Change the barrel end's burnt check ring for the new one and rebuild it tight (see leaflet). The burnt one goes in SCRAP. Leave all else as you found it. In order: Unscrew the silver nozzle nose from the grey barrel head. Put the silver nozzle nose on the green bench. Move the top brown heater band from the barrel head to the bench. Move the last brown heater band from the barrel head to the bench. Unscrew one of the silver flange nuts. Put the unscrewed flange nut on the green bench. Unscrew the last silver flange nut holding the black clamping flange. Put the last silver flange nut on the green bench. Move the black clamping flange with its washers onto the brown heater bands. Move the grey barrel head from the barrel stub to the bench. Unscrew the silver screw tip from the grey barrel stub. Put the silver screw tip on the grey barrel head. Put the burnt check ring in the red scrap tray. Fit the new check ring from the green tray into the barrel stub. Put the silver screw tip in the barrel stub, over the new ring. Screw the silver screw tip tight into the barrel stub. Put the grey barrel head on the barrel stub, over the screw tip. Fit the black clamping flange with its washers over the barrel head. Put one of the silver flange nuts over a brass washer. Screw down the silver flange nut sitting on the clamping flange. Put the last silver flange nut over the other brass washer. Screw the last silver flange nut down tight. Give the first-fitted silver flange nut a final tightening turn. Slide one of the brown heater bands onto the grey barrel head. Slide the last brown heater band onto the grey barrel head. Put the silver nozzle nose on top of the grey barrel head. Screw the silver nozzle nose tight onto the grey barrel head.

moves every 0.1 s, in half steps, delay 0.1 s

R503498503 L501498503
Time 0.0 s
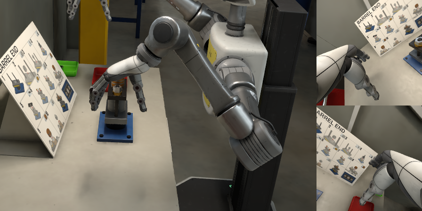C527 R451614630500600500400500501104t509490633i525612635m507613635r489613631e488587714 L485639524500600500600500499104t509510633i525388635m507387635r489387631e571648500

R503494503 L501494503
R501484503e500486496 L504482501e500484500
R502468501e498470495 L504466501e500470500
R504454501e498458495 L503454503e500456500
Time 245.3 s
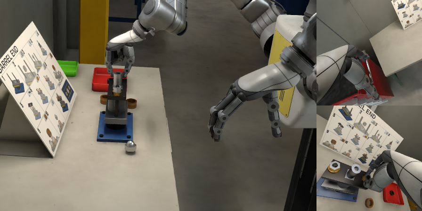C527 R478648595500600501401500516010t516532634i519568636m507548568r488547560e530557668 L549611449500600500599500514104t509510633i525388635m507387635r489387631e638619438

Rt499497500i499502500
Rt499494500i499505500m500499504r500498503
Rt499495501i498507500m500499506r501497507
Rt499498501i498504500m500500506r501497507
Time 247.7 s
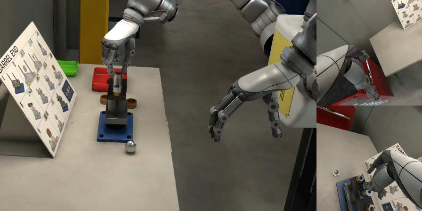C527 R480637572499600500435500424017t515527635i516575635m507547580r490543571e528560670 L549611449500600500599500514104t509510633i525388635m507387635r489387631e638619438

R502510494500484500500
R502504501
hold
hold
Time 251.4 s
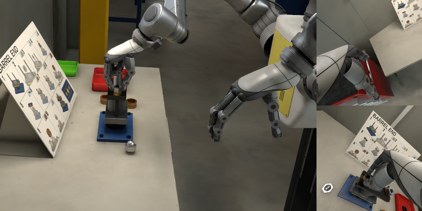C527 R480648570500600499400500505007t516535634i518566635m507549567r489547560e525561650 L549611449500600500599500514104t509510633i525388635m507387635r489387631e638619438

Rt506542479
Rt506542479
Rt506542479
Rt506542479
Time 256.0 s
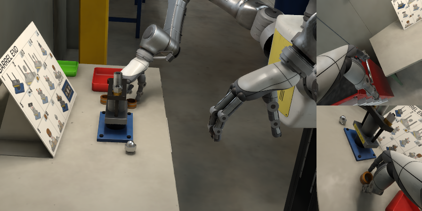C527 R489685623500600501427500432025t514523634i516580636m507548580r489544571e537593714 L549611449500600500599500514104t509510633i525388635m507387635r489387631e638619438

R501500503t501504500i500494500
Ri500494500
Rt500501499i500497499
Rt500506498i501493498m500499499r500500499
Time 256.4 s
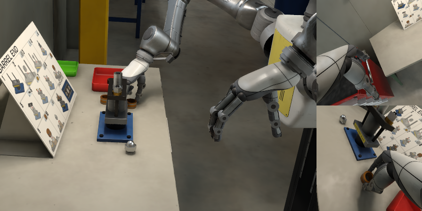C527 R489685623500600500427500432021t514525634i516577636m507548580r489544571e537594714 L549611449500600500599500514104t509510633i525388635m507387635r489387631e638619438

Rt501512497i502489497m500500496r500500497
Rt501514497i501488497
Rt501513498m500500497r500500497
Rt501512498m500500497r500500497
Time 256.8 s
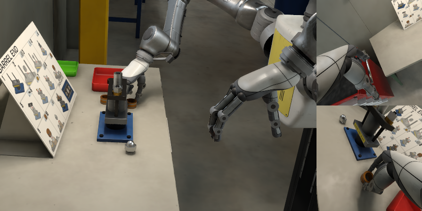C527 R489685624500600500427500432019t515526634i516575635m507547576r489544568e537594714 L549611449500600500599500514104t509510633i525388635m507387635r489387631e638619438

Rt501512498m500500497r500500497
R502496501t501512498m500500497r500501497
R502490501t501512498m500500497r500501497
R502478501t501512497m500500497r500501497
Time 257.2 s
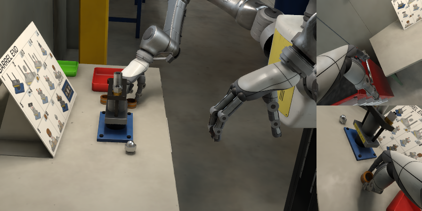C527 R489685623500600500427500432019t515526634i516575635m507547572r489545564e537593714 L549611449500600500599500514104t509510633i525388635m507387635r489387631e638619438

R500450500500510500500t501512497m500500497r500501497
R501420496500520500500t500512497m500500497e514448492
R499400485500526500500t500512498m500501498r500501498e513434484
R497390475500530500500t500512498i502488498m500501498e508430473
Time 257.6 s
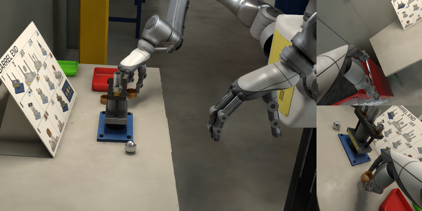C527 R489670622500600500419500441019t515526634i516575635m507548569r489546561e540584713 L549611449500600500599500514104t509510633i525388635m507387635r489387631e638619438

R493390463500532500500t500512498r500501499e499430459
R489394451500532500500t500512497e491428445
R485404438502532501500t500512497e481432428
R483410427502532501500t500512497e475434411
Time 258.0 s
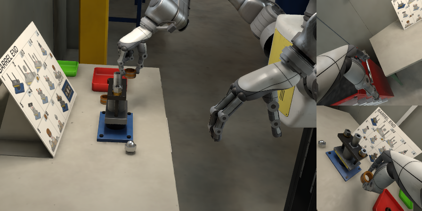C527 R486648612500600500408500461019t515526634i516576635m507548568r489547560e539569703 L549611449500600500599500514104t509510633i525388635m507387635r489387631e638619438

R481422416502532501500t500512497e470438396
R478436408500530500500t500512497e470446385
R479456406500528500500t500512497
R478474412501526503500t500512497
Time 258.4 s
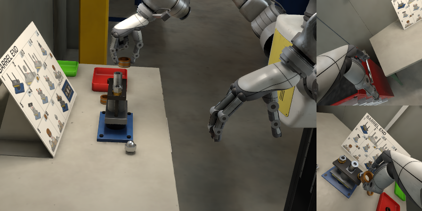C527 R481635593501600500402501483019t515526634i516576635m507548568r489547560e533558681 L549611449500600500599500514104t509510633i525388635m507387635r489387631e638619438

R485496434501522503500t500512497
R492510460499514502500t500511497
R498510484499506502500t500511497
R501502498499502502500t500511498
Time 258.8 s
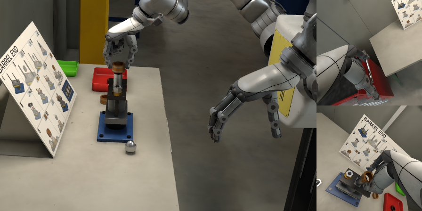C527 R479636583500600501400500494019t515526634i516576635m507548568r489547560e529558667 L549611449500600500599500514104t509510633i525388635m507387635r489387631e638619438

Rt500512498
Rt500512498
Rt500512497
Rt500512497
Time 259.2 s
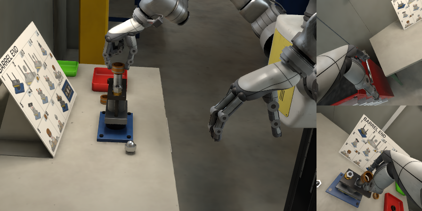C527 R479636583500600500400500494020t515526634i516575635m507548568r489547560e529558667 L549611449500600500599500514104t509510633i525388635m507387635r489387631e638619438

Rt500512497
R503502503t500512497
R503504503t500512497
R503508503t500512497
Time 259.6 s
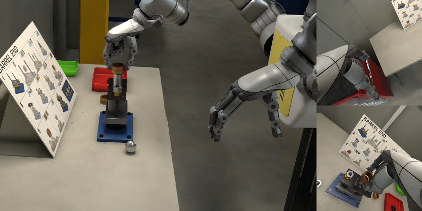C527 R479637583500600500400500494019t515526634i516575635m507548568r489547560e529558667 L549611449500600500599500514104t509510633i525388635m507387635r489387631e638619438

R502510501t500512498
R502508501t500512498
Rt500512498
Rt500512497
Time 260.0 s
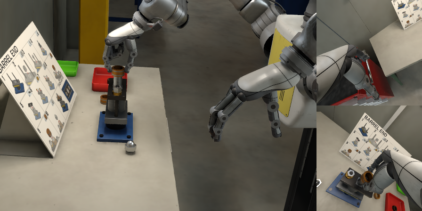C527 R479639583500600500400500494020t515526634i516575635m507548568r489547560e528559667 L549611449500600500599500514104t509510633i525388635m507387635r489387631e638619438

Rt500512497
Rt500512497
Rt500512497
R501502503t500512497
R501516503t500512497e494506493
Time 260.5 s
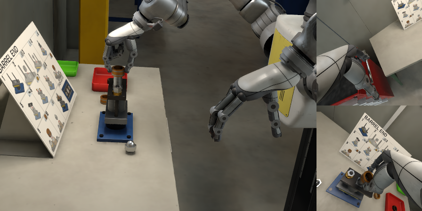C527 R479639583500600500400500494019t515526634i516575635m507548568r489547560e528559667 L549611449500600500599500514104t509510633i525388635m507387635r489387631e638619438

R503534503t500512498e488514491
R503542503t500512498e484522492
R501540503t500512498e483524493
R501526503t500512497e489516496
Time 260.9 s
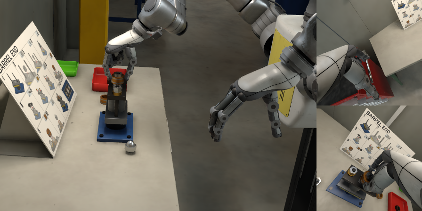C527 R479647583500600500400500494020t515526634i516575635m507548568r489547560e525562666 L549611449500600500599500514104t509510633i525388635m507387635r489387631e638619438

R503510503t499509498i501491498
R503502503t500503499i501497499
R501502503t500499500i500501500
hold
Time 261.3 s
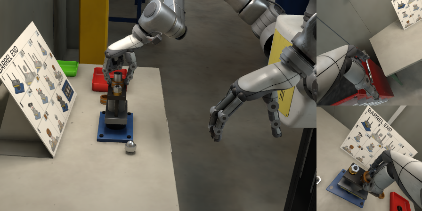C527 R479649583500600500400500494021t514525634i517576635m507548568r489547560e525563666 L549611449500600500599500514104t509510633i525388635m507387635r489387631e638619438

Rt500499500i500501500
Ri500501500
Rt500497500i500503500
Rt499494500i500506500m500499504r500499503
Rm500499506r500499505
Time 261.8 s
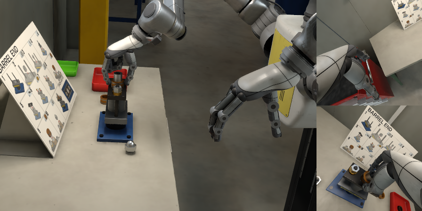C527 R479649583500600500400500494026t514522634i516580636m507548568r489546561e525564666 L549611449500600500599500514104t509510633i525388635m507387635r489387631e638619438

Rm500500506r500499506
Rt500499500m500500507r500499506
R504496501m500500506r500499505
R504480501m500499505r500498504
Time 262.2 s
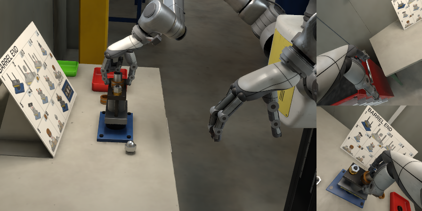C527 R479649583500600500400500494031t513518634i516583635m507547577r489545568e525563666 L549611449500600500599500514104t509510633i525388635m507387635r489387631e638619438

R501464503m499500503r500499503
R501448503m500500502
R502442505m500500501
R498460523500498500500
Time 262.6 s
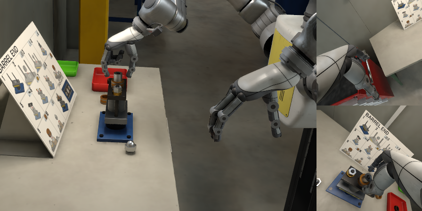C527 R479639583500600500400500494031t513518634i516583635m507547580r489544571e528559667 L549611449500600500599500514104t509510633i525388635m507387635r489387631e638619438

R489484545500496500500e513496537
R481512572500494500500e509512559
R475530593500492500500e508528578
R474546601500492500500e508540585
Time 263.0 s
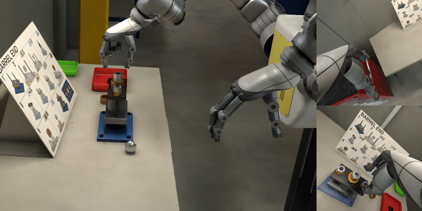C527 R475640596500600500401500490031t513518634i516583635m507547580r489544571e530561680 L549611449500600500599500514104t509510633i525388635m507387635r489387631e638619438

R474556599500492500500e508546578
R476564594500492500500e509550572
R479572586500492500500e507554565
R480580578498492499500e502558555
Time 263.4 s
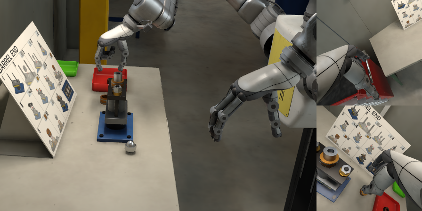C527 R470654616500600501401500484031t513518634i516583635m507547580r489544571e533571696 L549611449500600500599500514104t509510633i525388635m507387635r489387631e638619438

R481586570498492499500e499560547
R489584551500492500500e493560534
R493578534499494502500e490552520
R498556516499496502500
